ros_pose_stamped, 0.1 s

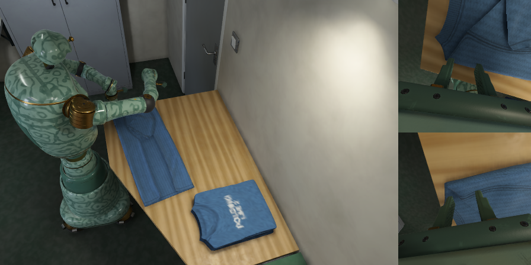R 521 -41 69, -1 1 -100, -29 -96 0, 40. L 305 30 67, -2 1 -100, -28 -96 0, 40. Base. Camera -192 -1177 1381, 46 45 -77, 74 -67 5
right_pose: {position: {x: 0.5212, y: -0.0410, z: 0.0689}, orientation: {x: -0.989, y: 0.149, z: 0.005, w: 0.003}}
right_gripper: {position: 0.0404}
left_pose: {position: {x: 0.3052, y: 0.0303, z: 0.0669}, orientation: {x: -0.990, y: 0.144, z: 0.008, w: 0.003}}
left_gripper: {position: 0.0399}
base: {forward: 0.0000, left: 0.0000, turn_left: 0.000}

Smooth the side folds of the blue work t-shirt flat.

right_pose: {position: {x: 0.5257, y: -0.0403, z: 0.0473}, orientation: {x: -0.988, y: 0.154, z: 0.005, w: 0.003}}
left_pose: {position: {x: 0.3036, y: 0.0349, z: 0.0454}, orientation: {x: -0.990, y: 0.143, z: 0.006, w: 0.003}}
base: {forward: 0.0000, left: 0.0001, turn_left: 0.000}
